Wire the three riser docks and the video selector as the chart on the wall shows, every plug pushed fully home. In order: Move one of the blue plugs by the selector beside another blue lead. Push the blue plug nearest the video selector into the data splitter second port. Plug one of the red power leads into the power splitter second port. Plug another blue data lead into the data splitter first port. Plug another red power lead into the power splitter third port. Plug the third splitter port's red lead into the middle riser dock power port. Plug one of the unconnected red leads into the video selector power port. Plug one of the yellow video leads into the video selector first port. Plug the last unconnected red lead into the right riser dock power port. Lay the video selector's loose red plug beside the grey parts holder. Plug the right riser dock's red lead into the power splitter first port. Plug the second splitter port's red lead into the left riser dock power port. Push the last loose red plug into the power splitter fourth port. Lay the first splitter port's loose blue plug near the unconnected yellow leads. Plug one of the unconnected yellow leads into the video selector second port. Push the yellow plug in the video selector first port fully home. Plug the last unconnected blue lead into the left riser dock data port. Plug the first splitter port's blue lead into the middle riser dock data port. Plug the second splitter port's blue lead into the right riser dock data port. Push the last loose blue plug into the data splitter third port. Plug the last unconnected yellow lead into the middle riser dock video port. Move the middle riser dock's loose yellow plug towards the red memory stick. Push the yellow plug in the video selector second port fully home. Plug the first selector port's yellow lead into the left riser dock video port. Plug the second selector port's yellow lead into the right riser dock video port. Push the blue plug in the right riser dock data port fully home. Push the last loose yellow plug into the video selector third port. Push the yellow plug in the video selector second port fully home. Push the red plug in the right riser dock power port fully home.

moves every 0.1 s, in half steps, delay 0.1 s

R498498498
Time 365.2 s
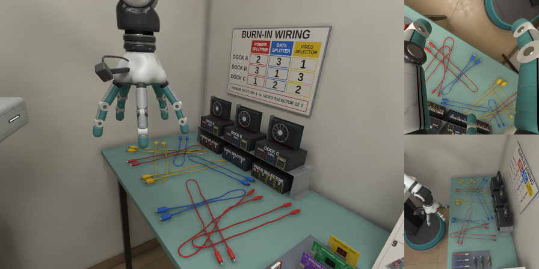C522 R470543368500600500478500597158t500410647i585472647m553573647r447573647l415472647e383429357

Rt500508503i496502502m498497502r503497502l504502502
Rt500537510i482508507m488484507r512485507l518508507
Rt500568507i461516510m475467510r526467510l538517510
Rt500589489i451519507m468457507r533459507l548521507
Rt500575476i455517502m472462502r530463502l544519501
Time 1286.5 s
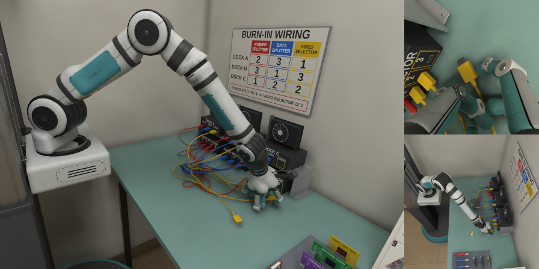C522 R566624419541588525414547478039t500528599i523492647m516522608r484522608l477493647e468497408

Ri504505500
R496502498500500500500i504506500
Ri505506499
Ri505507499
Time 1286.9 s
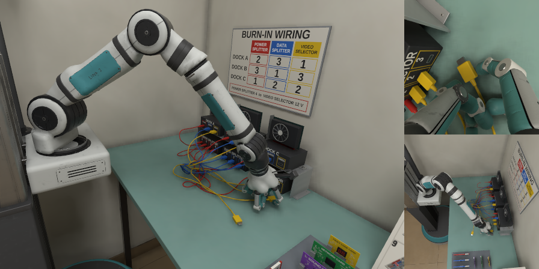C522 R565624419541588524414546478039t500528600i523492647m516522608r484522608l477493647e468497408

Ri503502500l509503500
Ri492502501l515505494
Ri491502500l516505493
Rl517505491
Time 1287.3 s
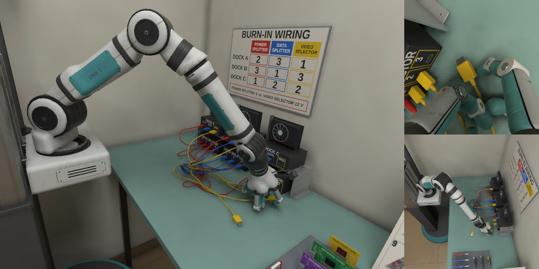C522 R565624418541588524414546478039t500528599i522494647m516522608r484522608l487496644e468496407

Rl515504491
Rl516505490
R498504502i493502498l514504490
Rl514503491
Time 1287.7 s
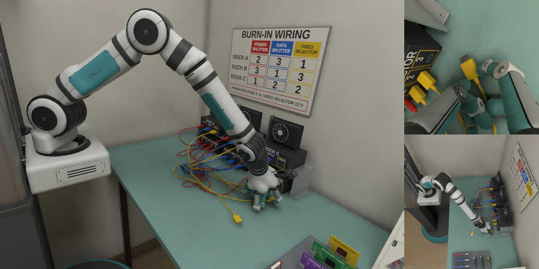C522 R565624419541588524414546478039t500528600i522494648m516522608r484522608l492498642e468496408

Ri491501498l513502491
Ri491502497l513501491
hold
hold
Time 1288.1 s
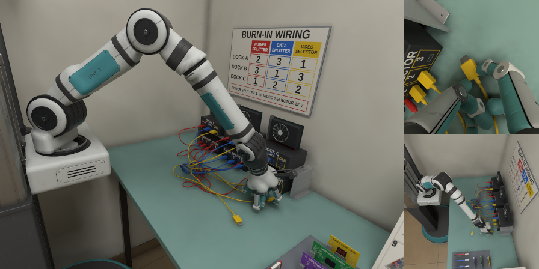C522 R565624419541588524414546478039t500528599i522494648m516522608r484522608l492499642e468496408

R500498502
R500492504500498500500i491503497l513500491
R501492514496490496500l512500492
R502494522493480491500i489501496l511500493
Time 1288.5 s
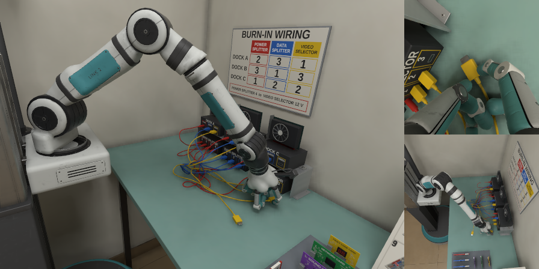C522 R566623420541588524415547477039t500528600i524496649m516522608r484522608l493498641e467496408

R500496526491476489500i487500495l509501494
R500496526491476487500
R502496526491476487500
R500496524491478489500
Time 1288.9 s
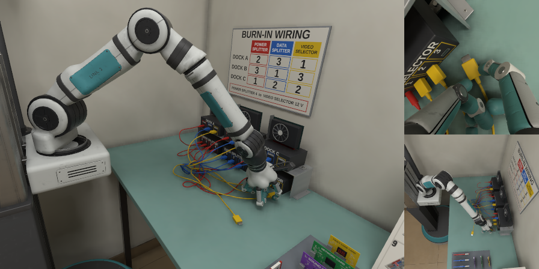C522 R566622425544586526425551459039t500528599i524496649m516522608r484522608l493498641e467496411

R499498516493486493500
hold
hold
hold
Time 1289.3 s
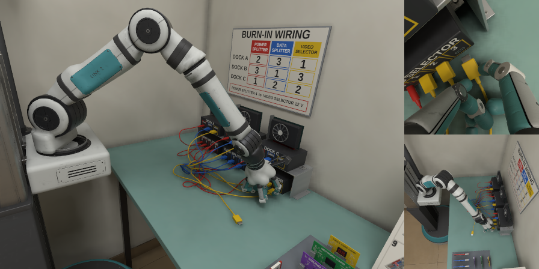C522 R567622428546585526431552450039t500528600i524496649m516522608r484522608l493498641e467496412

hold
R495498484502508504500
R492498471503516508500
R489498467501520508500
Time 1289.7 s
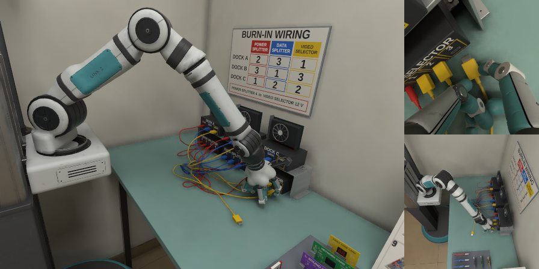C522 R566622425545586524426551455039t500528599i524496649m516522608r484522608l493498641e467495411

R489500469501520508500
R494504480
R498508494
hold
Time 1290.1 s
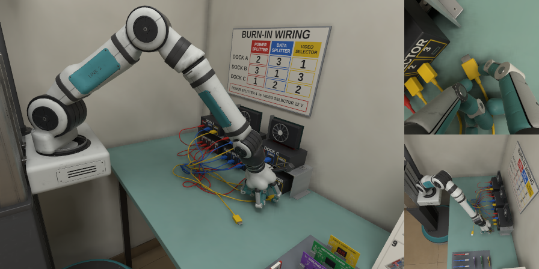C522 R565624421544587521421548462039t500528600i524495649m516522608r484522608l493498641e467495410

hold
hold
Ri504499500l491497500
Ri505498500
Ri507498500l491497500
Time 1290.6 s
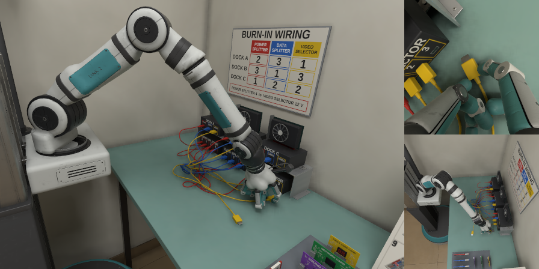C522 R565624421544588521421548462039t500528599i524495649m516522608r484522608l490497640e467495410

Ri504498500l489497501
Ri500499499l489496503
Ri498499499l493498505
Ri498499498
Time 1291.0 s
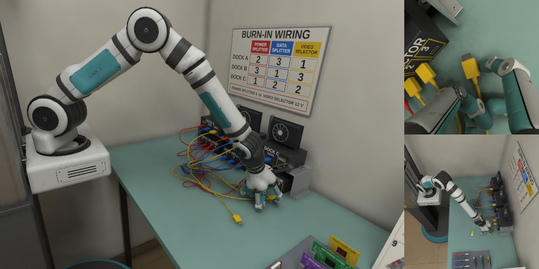C522 R565624421544588521421548462039t500528599i528493648m516522608r484522608l477493643e467495410

Rl500500503
Ri500499499l501500501
hold
hold
R500498498504512502500
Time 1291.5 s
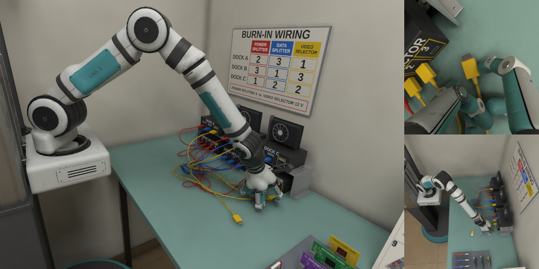C522 R565624421544588521421548462039t500528599i527492647m516522608r484522608l476492646e467495410

R500498496506524506500
R502498496507526507500
R502498496506524506500
R500500498504516502500
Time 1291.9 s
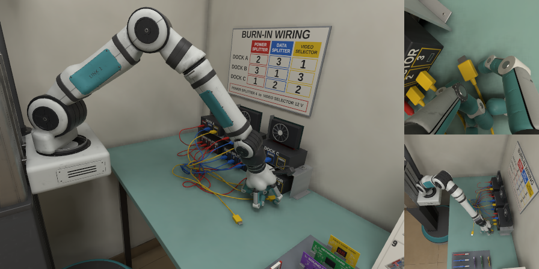C522 R565624420543588518414546480039t500528600i527491647m516522608r484522608l476492646e467495410

hold
R498498498500500500500
R498498498
Ri496501500
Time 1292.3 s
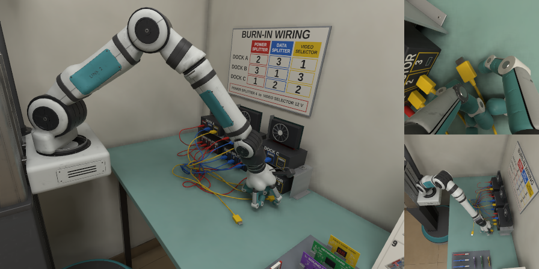C522 R565624420544588517413546482039t500528600i527491647m516522608r484522608l476492646e467496410

hold
hold
hold
hold
hold
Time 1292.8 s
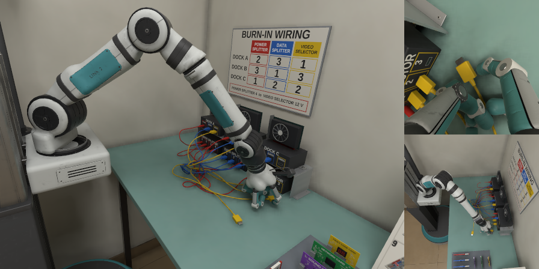C522 R565624420544588517413546482039t500528600i523493647m516522608r484522608l476492646e467496410

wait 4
Ri494502500l506502500
hold
Ri494502500
Ri493502499
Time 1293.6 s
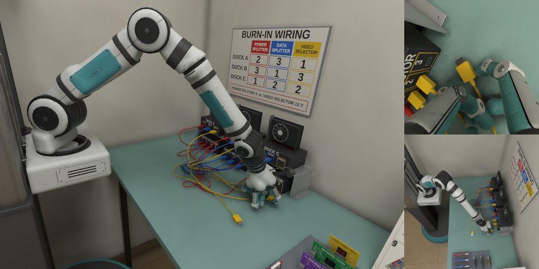C522 R565624420544588517413546482039t500528599i519494647m516522608r484522608l481494647e467495410

Ri493503498
hold
Ri497502497l502501500
Ri499501497l504501500
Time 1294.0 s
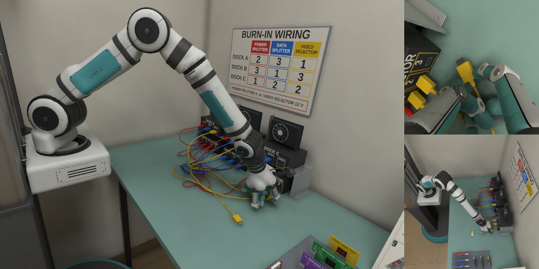C522 R565624420544588517413546482039t500528600i515495647m516522608r484522608l481494647e467495410

Ri502500498l506501499
Ri503498499l507502498
Ri504497500l507502497
Ri502496502l505502497
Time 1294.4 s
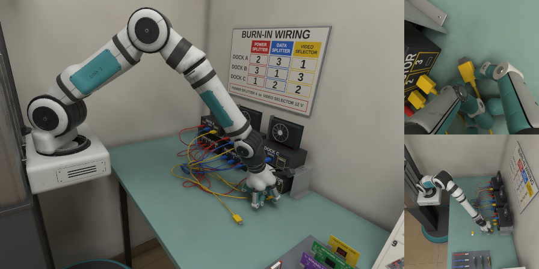C522 R565624420543588517413546482039t500528599i519495645m516522608r484522608l484495647e467496410

hold
hold
Ri495503499l495498501
Ri491505498l491497503
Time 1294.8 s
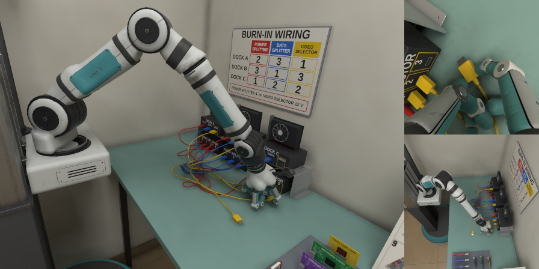C522 R565624420543588517413546482039t500528600i521492647m516522608r484522608l486496645e467496410

Ri489507497l489496503
Ri490506497
Ri494504498l501500500
Ri501500500l505502499
